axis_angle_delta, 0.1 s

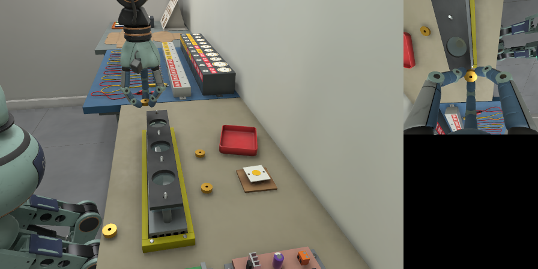R 317 -124 127, 0 0 -100, -61 79 -1, 19, tips 0 -18 147, 16 8 147, -15 9 146. Base. Camera 142 -744 414, 41 75 -52, 88 -47 1

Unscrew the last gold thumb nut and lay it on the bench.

position: -4.0 0.7 -1.4; rotation: 0.03 0.30 -0.95 0.3; gripper: 0.4; thumb: 0.0 1.0 -0.5; index: -1.1 -0.8 -0.6; middle: 1.1 -0.8 -0.6
base: 0.0 0.0 0.0
